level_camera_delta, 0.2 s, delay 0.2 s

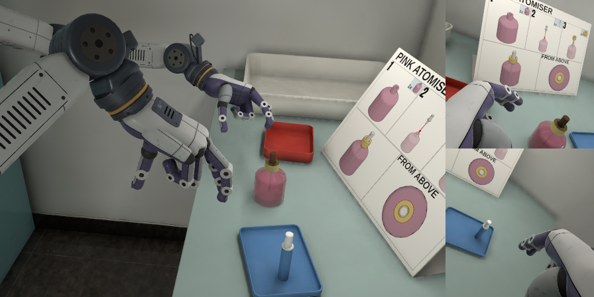R -42 407 538, 0 100 0, 100 0 -9, 96, tips 15 -12 123, 24 105 124, 6 106 125, -10 40 66, -22 39 60. L 73 525 922, 23 53 -81, -96 1 -27, 86, tips 15 3 124, 24 -98 126, 6 -97 125, -10 -41 66, -21 -39 60. Camera 1449, 2 54 84, 100 -4 0

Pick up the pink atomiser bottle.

R500500500500500500500t500500500i500500500m499500500r500500500l500500500 L529539467492497499501t500500500i500501500m500500500r500500500l500500500
